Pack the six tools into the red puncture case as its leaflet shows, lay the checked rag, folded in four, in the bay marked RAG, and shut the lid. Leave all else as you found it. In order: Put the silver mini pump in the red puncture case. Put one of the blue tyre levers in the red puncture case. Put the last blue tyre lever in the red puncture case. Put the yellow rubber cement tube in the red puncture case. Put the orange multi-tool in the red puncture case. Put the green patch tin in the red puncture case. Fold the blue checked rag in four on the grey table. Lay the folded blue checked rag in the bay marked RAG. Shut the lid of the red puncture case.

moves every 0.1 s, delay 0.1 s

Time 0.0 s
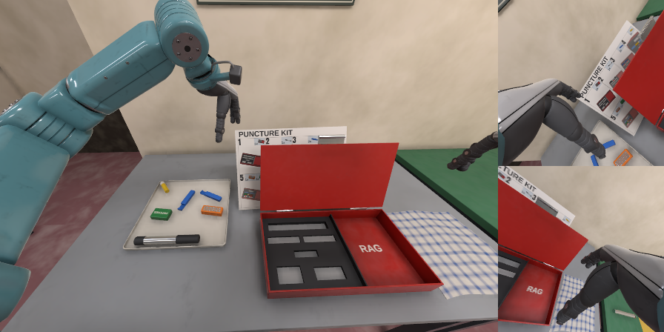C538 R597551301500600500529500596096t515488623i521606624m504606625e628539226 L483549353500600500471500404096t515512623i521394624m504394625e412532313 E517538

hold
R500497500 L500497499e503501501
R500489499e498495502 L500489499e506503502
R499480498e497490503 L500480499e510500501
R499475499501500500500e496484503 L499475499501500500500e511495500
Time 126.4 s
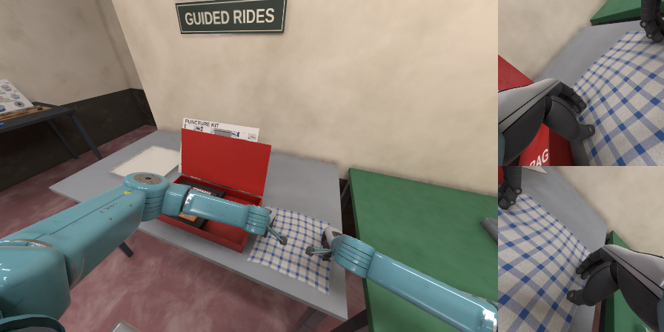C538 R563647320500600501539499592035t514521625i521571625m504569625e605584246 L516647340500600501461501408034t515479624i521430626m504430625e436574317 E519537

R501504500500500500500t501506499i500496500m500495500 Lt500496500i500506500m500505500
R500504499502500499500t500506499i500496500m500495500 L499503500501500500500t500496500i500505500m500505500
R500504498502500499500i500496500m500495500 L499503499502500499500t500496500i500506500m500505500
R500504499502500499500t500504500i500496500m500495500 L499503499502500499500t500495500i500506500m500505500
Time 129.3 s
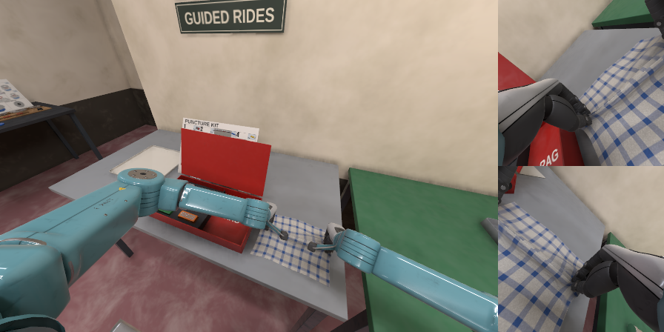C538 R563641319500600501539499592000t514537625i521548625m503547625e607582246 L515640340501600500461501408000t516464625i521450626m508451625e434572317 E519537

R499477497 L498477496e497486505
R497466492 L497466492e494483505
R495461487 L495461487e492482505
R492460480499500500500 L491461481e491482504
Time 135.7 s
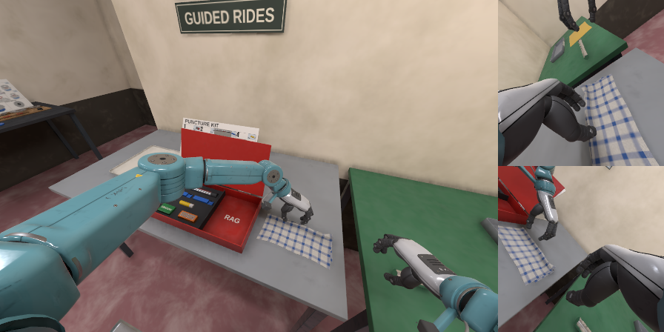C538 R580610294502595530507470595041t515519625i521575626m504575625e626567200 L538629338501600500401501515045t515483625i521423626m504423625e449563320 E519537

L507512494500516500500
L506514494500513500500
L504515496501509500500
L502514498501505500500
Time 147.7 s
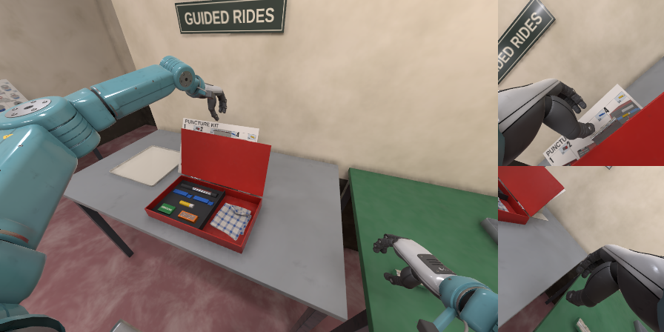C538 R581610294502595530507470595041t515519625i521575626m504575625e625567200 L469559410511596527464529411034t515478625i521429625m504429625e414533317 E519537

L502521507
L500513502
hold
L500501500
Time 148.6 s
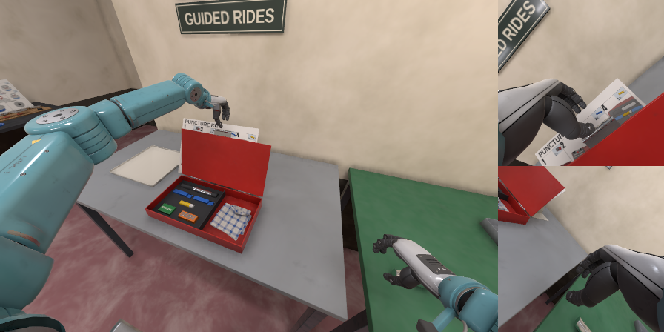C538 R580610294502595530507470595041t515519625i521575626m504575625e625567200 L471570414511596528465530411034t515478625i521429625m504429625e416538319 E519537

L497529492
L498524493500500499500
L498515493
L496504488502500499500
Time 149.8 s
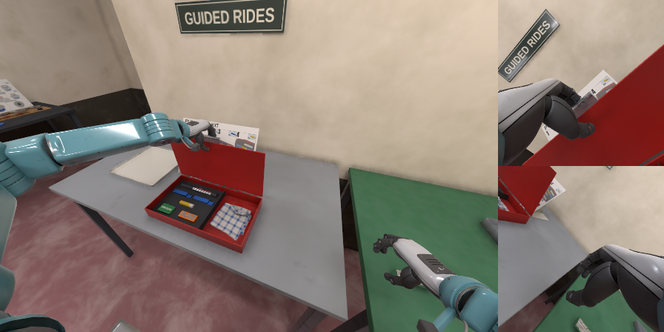C538 R581610294502595530507470595041t515519625i521575626m504575625e625567200 L459579384516589542468545416034t515478625i521429625m504429625e385545299 E519537

L484513458506500498500
L484518460506500497500
L485521462506500497500t500499500
L486525463506500498500t500498500
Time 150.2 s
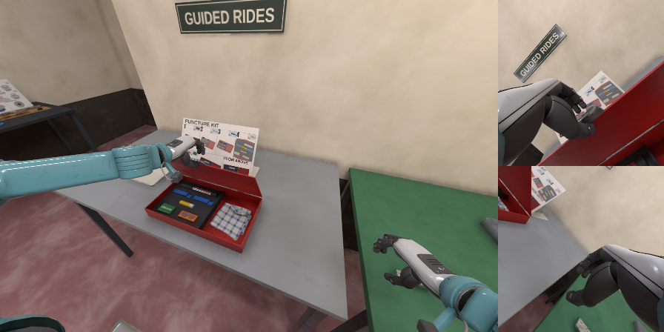C538 R581610294502595530507470595041t515519625i521575626m504575625e625567200 L452584366519584550470554421034t515478625i521429625m504429625e374546284 E519537

L487527465507500498500
L488531468507500497500
L489533470506501497500t500498499
L490536473506501498500
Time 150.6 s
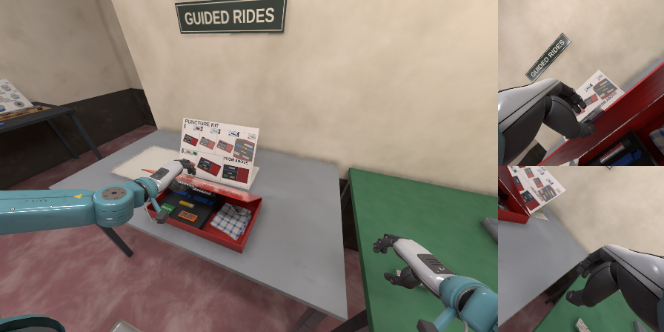C538 R581610294502595530507470595041t515519625i521575626m504575625e626567200 L446596351522578558472562427034t515478625i521429625m504429625e370545274 E519537

L490537475506500498500t500498499
L491539478506500498500
L493541480506500498500
L495543484507500498500
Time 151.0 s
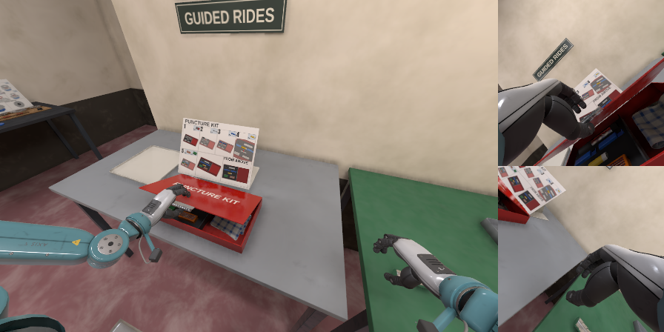C538 R581610294502595530507470595041t515519625i521575626m504575625e625567200 L442612341525572565474570433033t515477624i521429625m504429625e370549275 E519537

L496543488506500497500e518530526
L498539493505501498500
L500532497505501499500
L500525498503500499500
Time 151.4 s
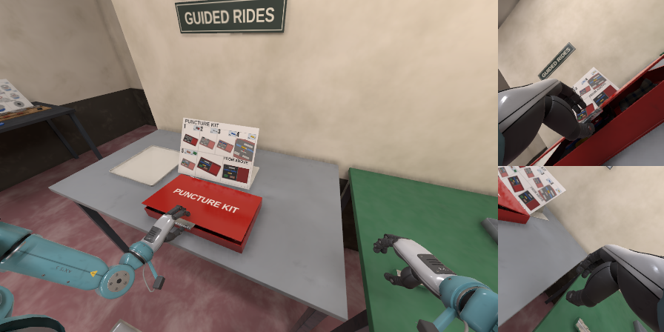C538 R581609294502595530507470595041t515519625i521575626m504575625e626567200 L441629335528564571477577440033t515477624i521429625m504429625e377560285 E519537

L500518500t501498500e508516503
L500509501500499500500
Lt500501500
hold
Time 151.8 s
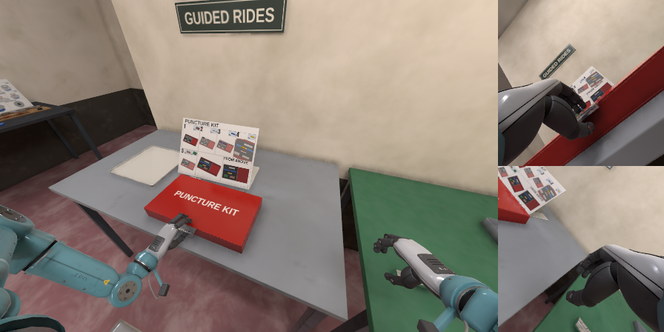C538 R581610294503595530507470595041t515519625i521575626m504575625e626567200 L441637335529562573478579442031t515476624i521429625m504429625e381568288 E519537

L500500500
L499500498t500504500i500497500m500497500
L496500491t500509500i500491500m500491500
L493499482t500514500i500486500m500486500
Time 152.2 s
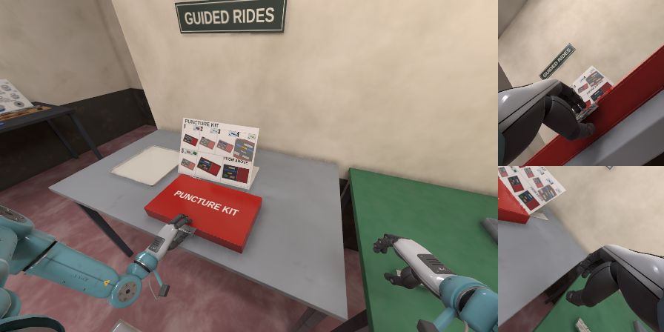C538 R581610294502595530507470595041t515519625i521575626m504575625e625567200 L440637334529562573478579442036t515479624i521428625m504428625e381568288 E519537

L489492471t500516500i500484500m500485500
L486484464
L487472467i500495500
L490463475
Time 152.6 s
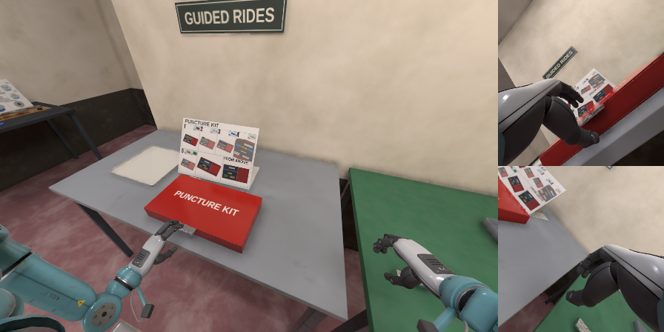C538 R581610294502595530507470595041t515519625i521575626m504575625e626567200 L435630320528562573478578442070t515495624i521411625m504411625e375562281 E519537

L493463481
L494469486
L496478491
L498485494
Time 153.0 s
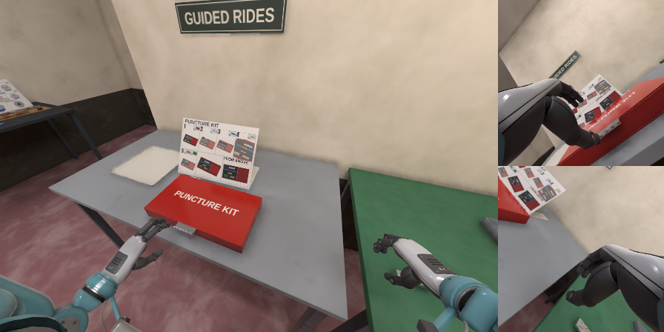C538 R581610294502595530507470595041t515519625i521575626m504575625e625567200 L432618314528562573478578442070t515496624i521411625m504411625e370552274 E519537

L499492497
hold
hold
hold
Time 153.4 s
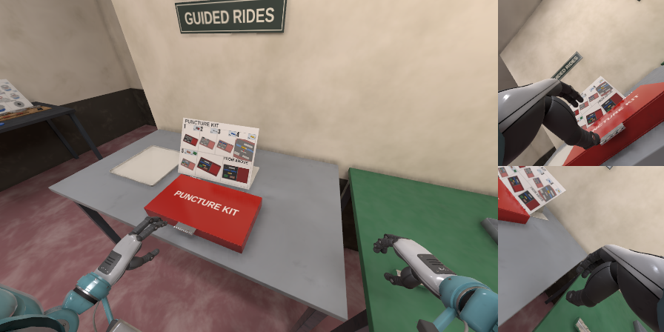C538 R581610294502595530507470595041t515519625i521575626m504575625e625567200 L432615313529562573478578442070t515496624i521411625m504411625e369548271 E519537

hold
hold
hold
hold
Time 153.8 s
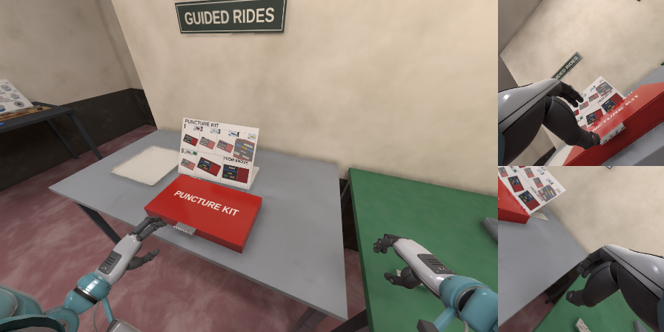C538 R581610294502595530507470595041t515519625i521575626m504575625e625567200 L432615313529562573478578442070t515496624i521411625m504411625e369548271 E519537

hold
hold
hold
hold
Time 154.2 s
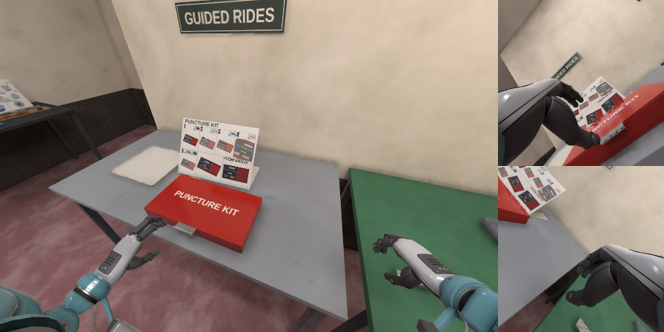C538 R581610294502595530507470595041t515519625i521575626m504575625e625567200 L432615313529562573478578442070t515496624i521411625m504411625e369548271 E519537

done
